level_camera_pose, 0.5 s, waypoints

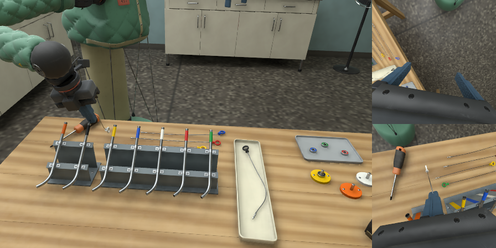R -265 438 704, 23 94 27, 97 -21 -10, 0. L 192 185 1136, 0 100 0, 62 0 79, 110. Camera 568, 1 54 84, 100 -2 0
R434610426523594527597479490000 L548546534500600500562500579110

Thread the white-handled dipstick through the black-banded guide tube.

R434610424523591534597480488000
